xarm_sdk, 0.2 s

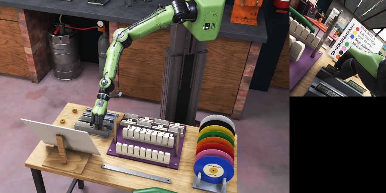R 368 -678 843, 25 -18 -95, 82 -48 31, 0, tips 15 38 125, 25 54 126, 7 54 126, -10 40 66. Base. Camera 1568 -836 1956, -76 25 -60, 28 96 4
arm.set_servo_cartesian([367.7, -678.1, 843.3, 161.9, 1.5, 59.1])
arm.set_gripper_position(3)
arm.move_thumb(14.9, 38.4, 125.3)
arm.move_index(24.6, 53.9, 126.0)
arm.move_middle(7.0, 53.7, 126.3)
arm.move_ring(-10.1, 40.2, 65.9)
base.move(0.0, 0.0, 0.0)

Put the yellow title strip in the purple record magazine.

arm.set_servo_cartesian([367.7, -678.3, 842.9, 162.0, 1.5, 59.0])
arm.set_gripper_position(0)
arm.move_thumb(15.9, 49.4, 121.3)
arm.move_index(22.6, 50.9, 124.0)
arm.move_middle(6.0, 50.7, 123.3)
arm.move_ring(-10.1, 40.2, 63.9)
